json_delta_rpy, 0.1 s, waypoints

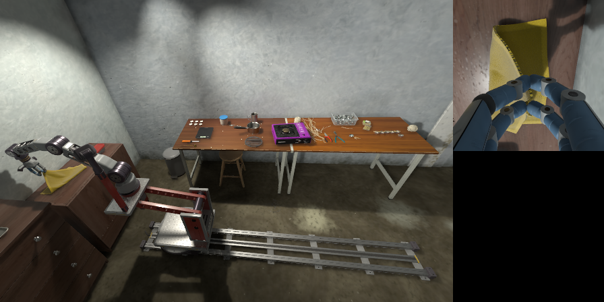R 1020 16 212, -1 -8 -100, 100 -1 -1, 0, tips 19 -3 147, 18 6 149, -18 5 147, -18 -10 148. Base. Camera -705 912 1213, 15 -76 -63, -99 -13 -8

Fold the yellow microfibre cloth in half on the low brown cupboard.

{"arm": {"position": {"x": 10.5, "y": 21.0, "z": 0.2}, "rotation": {"roll": 0.0, "pitch": 0.1, "yaw": -0.1}, "thumb": {"thumb_x": 0.0, "thumb_y": 29.8, "thumb_z": -20.3}, "index": {"index_x": 0.0, "index_y": -43.8, "index_z": -33.8}, "middle": {"middle_x": 0.0, "middle_y": -39.0, "middle_z": -29.0}, "ring": {"ring_x": 0.0, "ring_y": 43.9, "ring_z": -31.5}}}
